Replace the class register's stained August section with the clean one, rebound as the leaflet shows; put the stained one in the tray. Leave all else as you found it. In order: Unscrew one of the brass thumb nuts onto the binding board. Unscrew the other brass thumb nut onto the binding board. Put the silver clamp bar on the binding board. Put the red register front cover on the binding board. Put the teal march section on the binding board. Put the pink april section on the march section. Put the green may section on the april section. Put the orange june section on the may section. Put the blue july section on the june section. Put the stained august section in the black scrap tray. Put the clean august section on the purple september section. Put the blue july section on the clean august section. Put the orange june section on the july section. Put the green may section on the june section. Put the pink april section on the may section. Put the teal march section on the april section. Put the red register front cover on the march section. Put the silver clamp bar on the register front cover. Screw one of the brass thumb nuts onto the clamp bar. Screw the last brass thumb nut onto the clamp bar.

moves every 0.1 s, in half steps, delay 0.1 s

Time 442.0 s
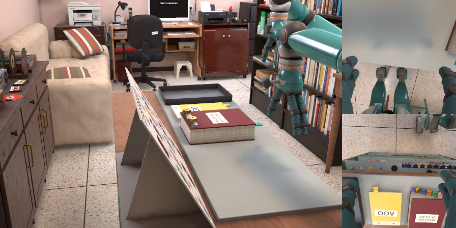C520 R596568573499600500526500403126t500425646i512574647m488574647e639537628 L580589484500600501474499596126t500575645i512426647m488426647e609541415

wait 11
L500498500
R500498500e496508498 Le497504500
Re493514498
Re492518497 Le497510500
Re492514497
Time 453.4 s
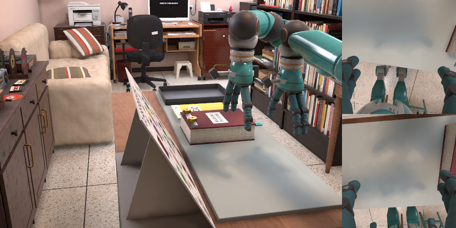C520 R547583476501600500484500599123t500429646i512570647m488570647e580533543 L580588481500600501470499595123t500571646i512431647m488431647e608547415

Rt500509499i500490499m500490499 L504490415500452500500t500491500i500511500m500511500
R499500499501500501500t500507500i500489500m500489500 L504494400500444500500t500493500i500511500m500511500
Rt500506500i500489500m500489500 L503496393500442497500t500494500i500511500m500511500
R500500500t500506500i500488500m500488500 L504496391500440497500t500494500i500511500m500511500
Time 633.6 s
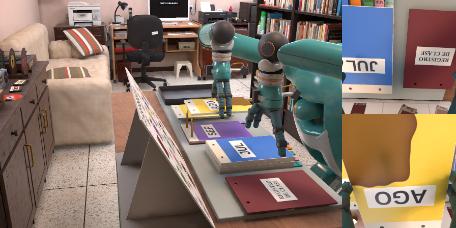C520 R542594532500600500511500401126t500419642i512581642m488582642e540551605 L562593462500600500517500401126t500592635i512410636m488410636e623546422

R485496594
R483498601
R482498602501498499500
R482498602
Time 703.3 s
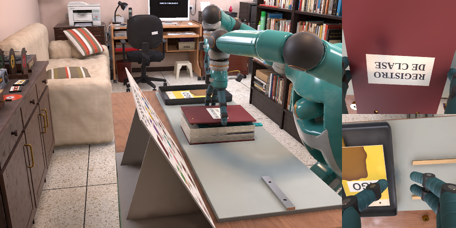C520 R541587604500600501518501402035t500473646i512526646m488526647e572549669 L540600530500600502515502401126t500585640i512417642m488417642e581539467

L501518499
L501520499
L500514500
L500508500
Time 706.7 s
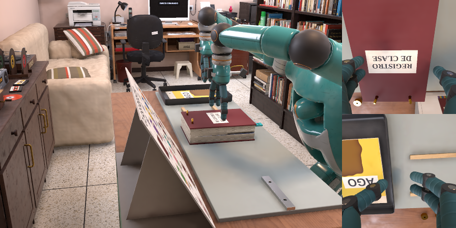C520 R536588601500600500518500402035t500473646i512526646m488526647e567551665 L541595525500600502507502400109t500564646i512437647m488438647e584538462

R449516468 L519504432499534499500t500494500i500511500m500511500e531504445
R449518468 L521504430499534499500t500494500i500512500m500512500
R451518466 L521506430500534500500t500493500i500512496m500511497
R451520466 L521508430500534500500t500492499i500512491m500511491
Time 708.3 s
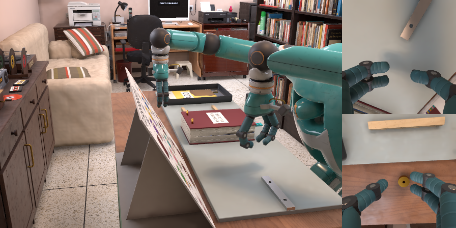C520 R492605572500600500518500402035t500473646i512526646m488526647e541560627 L558599463501600501417501444029t500524630i512479631m488478631e620547423

R485528489 L521506430500534500500
R493518495 L519510432499534499500
L519516434497532500500
L517532444500526500500
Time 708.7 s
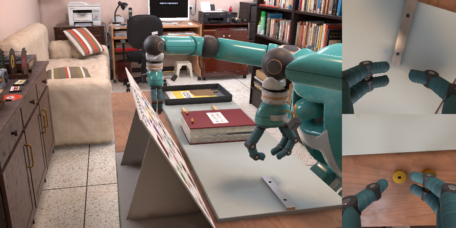C520 R487610569500600501518501402035t500473646i512526646m488526647e540562622 L562601448501600501406501467027t500523630i512479631m488478631e630550419

L514544458500520500500
L507546475500512500500
L502536490500506500500
L501520499
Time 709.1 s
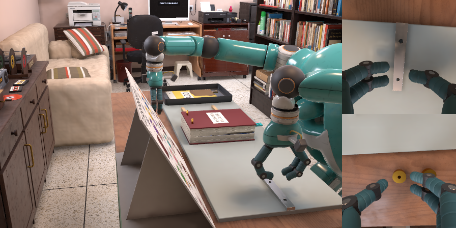C520 R487610569500600501518501402035t500473646i512526646m488526647e540562622 L565609438500600500402501482027t500523630i512479631m488478631e636552417

hold
L500502500
hold
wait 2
L501514501499500499500
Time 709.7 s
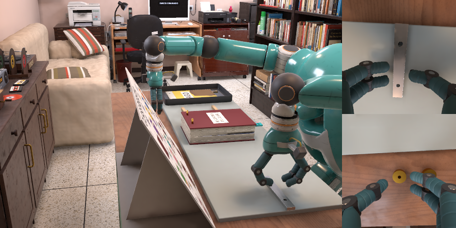C520 R487610569500600501518501402035t500473646i512526646m488526647e540562622 L565612438500600500402501483027t500523630i512479631m488478631e636553417

L503528503500500497500e493500501
L501532501
L500524500
L503516500
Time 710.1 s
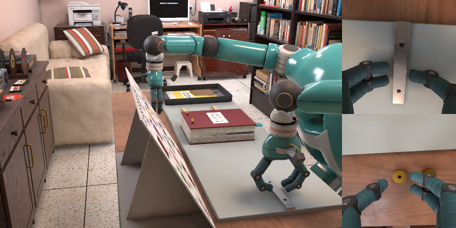C520 R487610569500600501518501402035t500473646i512526646m488526647e540562622 L565616438502600500402502483027t500523630i512479631m488478631e635553417

hold
hold
Lt500496500i500505500m500505500
hold
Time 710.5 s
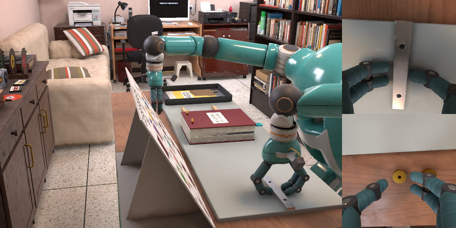C520 R487610569500600501518501402035t500473646i512526646m488526647e540562622 L565618438501600500402501482027t500523630i512479631m488478631e635554416

Li500506500m500505500
Lt500497500i500506500m500505500
Lt500502500i500506500m500505500
Li500501499m500505500
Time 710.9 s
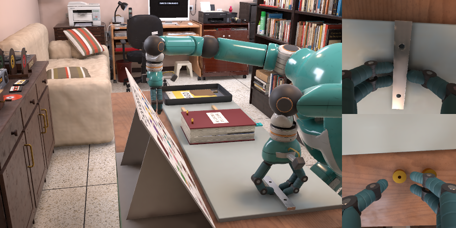C520 R487610569500600501518501402035t500473646i512526646m488526647e540562622 L565618438501600500402502482018t500520630i512484631m488484631e635554416

Lt500499499i500501499m500501499
Lt500496498i500502498
Lt500494498i500504498m500502498
hold
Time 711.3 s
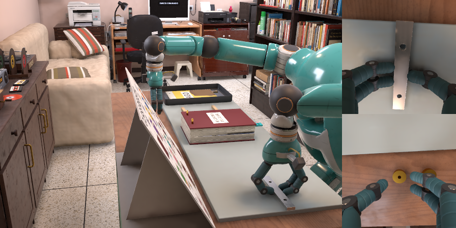C520 R487610569500600501518501402035t500473646i512526646m488526647e540562622 L565618438502600500402502482017t500520629i512486631m488486630e635554416

L499496499t500495498i500505498m500504498
L500488500
L499476501t500495498
L497462503
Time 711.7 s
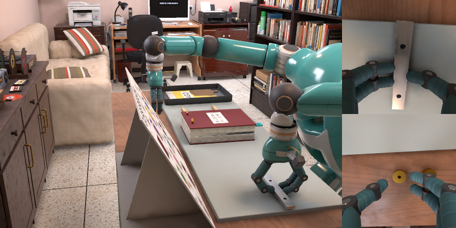C520 R487610569500600501518501402035t500473646i512526646m488526647e540562622 L565617438502600500402502483016t500519629i512486630m488486630e635554416

L492448512
L483436532
L471442558
L459464580e438484521
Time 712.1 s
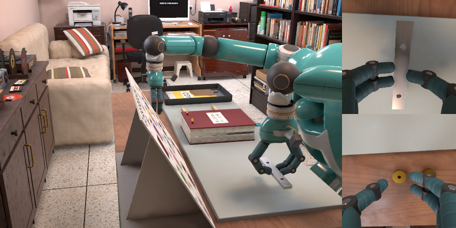C520 R487610569500600501518501402035t500473646i512526646m488526647e540562622 L563605443501600501402501482016t500519629i512486630m488486630e633551418

L453482594
L451488598
L452492599500502500500
L452494599500502503500
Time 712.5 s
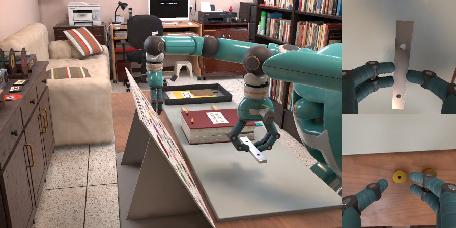C520 R487610569500600501518501402035t500473646i512526646m488526647e540562622 L553601464502600500402502483015t500519629i512486630m488486630e617549424

L452494599e427490550
L452492599e425488560
L451492598e427490566
L451494598e431494570
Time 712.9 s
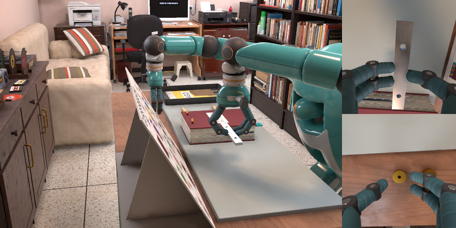C520 R487610569500600501518501402035t500473646i512526646m488526647e540562622 L543599486501600500401501484015t500519629i512486630m488486630e600547435

L454492598500502503500e435492577
L454492598
L454494595
L454496587
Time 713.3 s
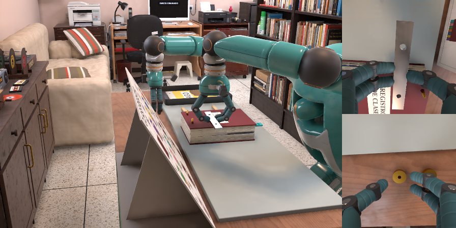C520 R487610569500600501518501402035t500473646i512526646m488526647e540562622 L533598507501600500401501484015t500519629i512486630m488486630e586546452

L458498570
L468500548
L480502526
L490502509
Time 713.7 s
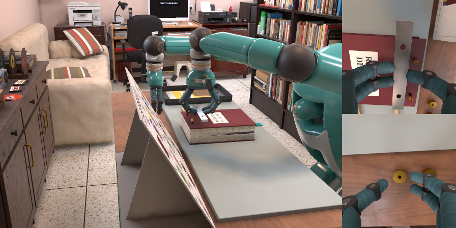C520 R487610569500600501518501402035t500473646i512526646m488526647e540562622 L525597521501600500401501484015t500519629i512487630m488486630e577547469

hold
L501500499500502503500
L501500499
L499498499500500500500
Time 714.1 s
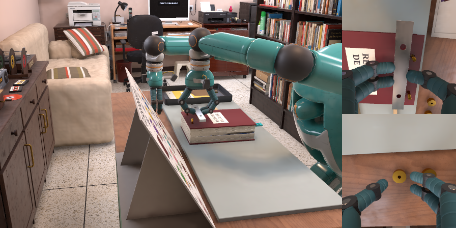C520 R487610569500600501518501402035t500473646i512526646m488526647e540562622 L524598522500600500401500485015t500519629i512486630m488486630e577547470

hold
hold
L488502511500498500500
L476502521
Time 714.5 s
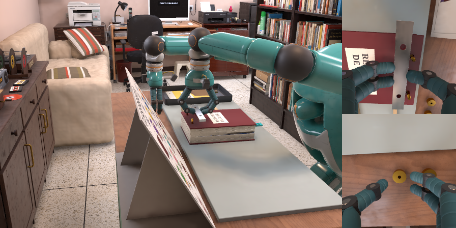C520 R487610569500600501518501402035t500473646i512526646m488526647e540562622 L524598522500600500401500485015t500519629i512487630m488486630e577547470

L472504525500498500500
L475504520500496500500
L485506511
L496506504
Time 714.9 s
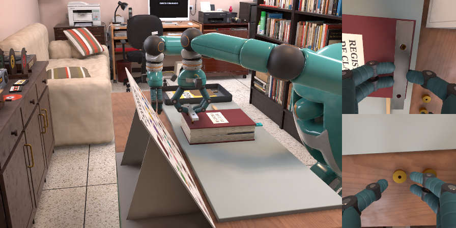C520 R487610569500600501518501402035t500473646i512526646m488526647e540562622 L518598527501600500402501482015t500519629i512487630m488486630e574548478

L499510501
L500510500
hold
hold
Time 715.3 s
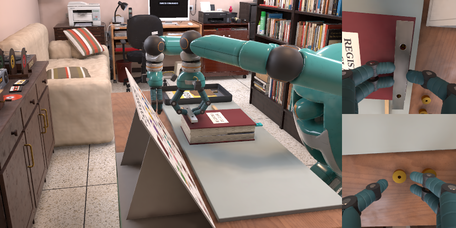C520 R487610569500600501518501402035t500473646i512526646m488526647e540562622 L518600527501600500402501482015t500519629i512487630m488486630e574549479

hold
L500510500
L500518500
L500518500
L500512500
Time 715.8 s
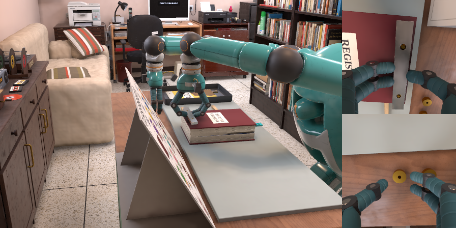C520 R487610569500600501518501402035t500473646i512526646m488526647e540562622 L518602527501600500402501482015t500519629i512487630m488486630e574550478

hold
hold
L500500500
hold
